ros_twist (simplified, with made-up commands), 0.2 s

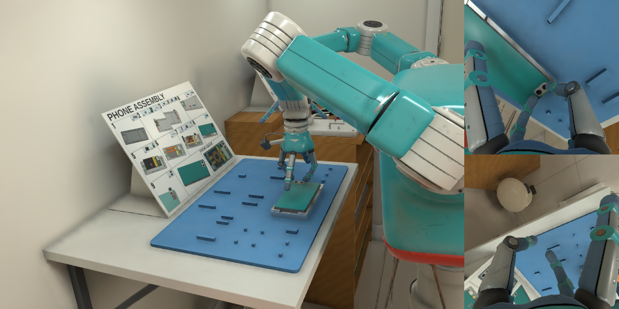R 431 -314 126, -1 0 -100, -32 95 0, 22, tips 0 -18 123, 96 0 108, 0 18 123, -96 0 109. L 354 -76 51, -1 0 -100, 100 -3 -1, 23, tips 0 18 123, 95 0 109, 0 -18 124, -93 0 112. Base. Camera 83 892 480, 40 -85 -33, -91 -39 -9

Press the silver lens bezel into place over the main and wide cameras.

right_twist: {linear: {x: 0.000, y: 0.000, z: 0.000}, angular: {x: 0.00, y: 0.00, z: 0.00}}
right_gripper: {position: 0.022}
right_thumb: {thumb_x: 0.000, thumb_y: 0.000, thumb_z: 0.000}
right_index: {index_x: 0.000, index_y: 0.000, index_z: 0.000}
right_middle: {middle_x: 0.000, middle_y: 0.000, middle_z: 0.000}
right_ring: {ring_x: 0.000, ring_y: 0.000, ring_z: 0.000}
left_twist: {linear: {x: 0.004, y: -0.001, z: 0.023}, angular: {x: 0.00, y: 0.00, z: 0.00}}
left_gripper: {position: 0.023}
left_thumb: {thumb_x: 0.000, thumb_y: 0.000, thumb_z: 0.000}
left_index: {index_x: 0.000, index_y: 0.000, index_z: 0.000}
left_middle: {middle_x: 0.000, middle_y: 0.000, middle_z: 0.000}
left_ring: {ring_x: 0.000, ring_y: 0.000, ring_z: 0.000}
cmd_vel: {linear: {x: 0.000, y: 0.000}, angular: {z: 0.00}}
